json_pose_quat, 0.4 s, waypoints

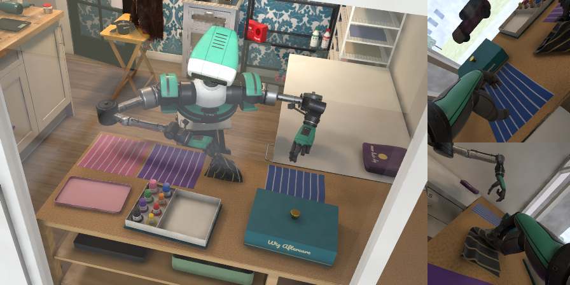R 479 -23 871, 23 52 -82, 33 75 57, 0, tips 16 43 122, 24 55 125, 6 54 124, -10 43 56, -22 42 51. L 564 310 930, -1 0 -100, -80 60 1, 60, tips 15 -10 124, 24 -84 125, 6 -84 125, -10 -40 66, -22 -39 59. Base. Camera 1880 -330 1993, -79 17 -59, 16 99 7
{"right": {"position": [0.479, -0.023, 0.871], "rotation": [0.063, 0.196, 0.934, 0.292], "gripper": 0.000, "thumb": [0.016, 0.043, 0.122], "index": [0.024, 0.055, 0.125], "middle": [0.006, 0.054, 0.124], "ring": [-0.010, 0.043, 0.056], "little": [-0.022, 0.042, 0.051]}, "left": {"position": [0.564, 0.310, 0.930], "rotation": [0.006, 0.446, -0.895, -0.001], "gripper": 0.060, "thumb": [0.015, -0.010, 0.124], "index": [0.024, -0.084, 0.125], "middle": [0.006, -0.084, 0.125], "ring": [-0.010, -0.040, 0.066], "little": [-0.022, -0.039, 0.059]}, "base": [0.000, 0.000, 0.000]}

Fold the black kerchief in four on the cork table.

{"right": {"position": [0.496, 0.018, 0.910], "rotation": [0.045, 0.187, 0.954, 0.230], "thumb": [0.016, 0.049, 0.120], "index": [0.023, 0.050, 0.123], "middle": [0.006, 0.050, 0.122], "ring": [-0.011, 0.044, 0.056]}, "left": {"position": [0.564, 0.310, 0.929], "thumb": [0.015, -0.009, 0.124], "little": [-0.021, -0.039, 0.059]}}
